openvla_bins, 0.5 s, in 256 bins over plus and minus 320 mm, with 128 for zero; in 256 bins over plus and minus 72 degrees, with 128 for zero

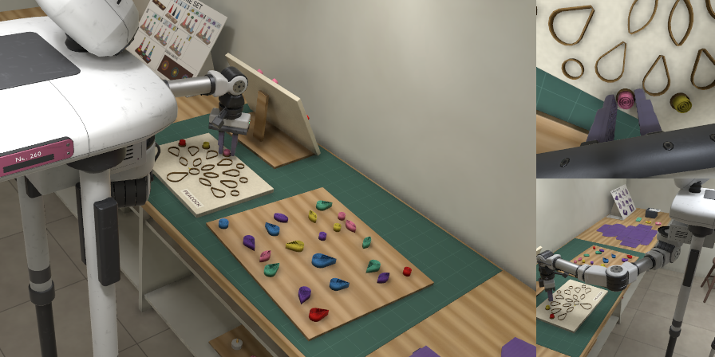R -120 -84 1932, -11 83 55, -98 -18 6, 25. Base. Camera 1843, 11 -83 -55

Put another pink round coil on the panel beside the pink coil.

134 123 121 128 128 128 76 128 128 128
